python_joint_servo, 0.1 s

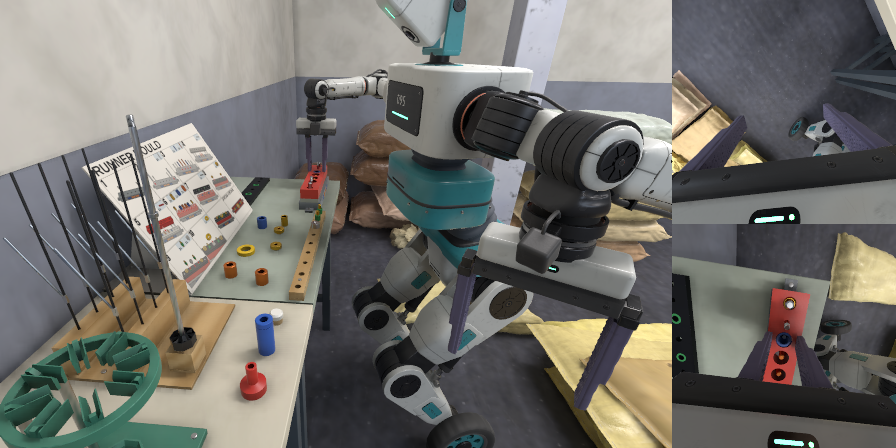R joints 90 101 -90 132 -90 90 -42, 280 -409 82, 0 0 -100, -96 28 0, 39. L joints 107 126 -91 127 -90 106 -134, 180 520 116, 0 0 -100, 71 -71 0, 128. Torso joints 235. Base. Camera 450 772 450, -18 -88 -44, -98 19 1
right.servo_j([1.572, 1.756, -1.564, 2.308, -1.568, 1.572, -0.738])
right.gripper.move(0.039)
left.servo_j([1.869, 2.203, -1.585, 2.216, -1.578, 1.853, -2.342])
left.gripper.move(0.128)
torso.move(0.235)
base.move(0.000, 0.000, 0.000)

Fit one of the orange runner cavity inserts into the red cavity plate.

right.servo_j([1.580, 1.754, -1.548, 2.310, -1.553, 1.591, -0.734])
